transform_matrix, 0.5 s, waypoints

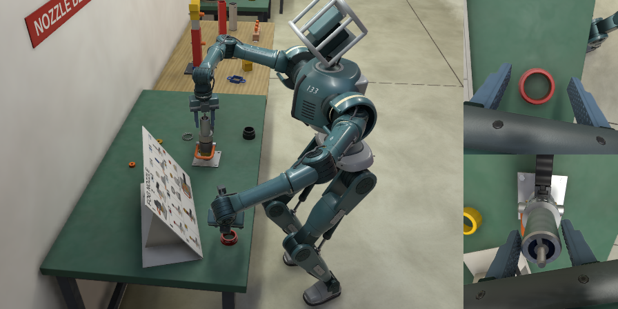R 477 -128 179, 0 -1 -100, -99 11 0, 50. L 518 324 64, -21 -50 -84, -92 39 0, 71. Base. Camera 804 1318 1114, -23 -77 -59, -96 30 -1
right matrix: -0.114 -0.994 -0.004 0.477 -0.993 0.114 -0.013 -0.128 0.013 0.003 -1.000 0.179; gripper: 0.050
left matrix: -0.331 -0.920 -0.212 0.518 -0.775 0.393 -0.495 0.324 0.539 0.000 -0.843 0.064; gripper: 0.071
base: 0.000 0.000 0.000

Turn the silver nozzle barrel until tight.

right matrix: 0.815 -0.580 -0.007 0.477 -0.580 -0.814 -0.020 -0.128 0.006 0.021 -1.000 0.179
left matrix: -0.331 -0.920 -0.211 0.519 -0.775 0.392 -0.495 0.324 0.539 0.000 -0.843 0.064
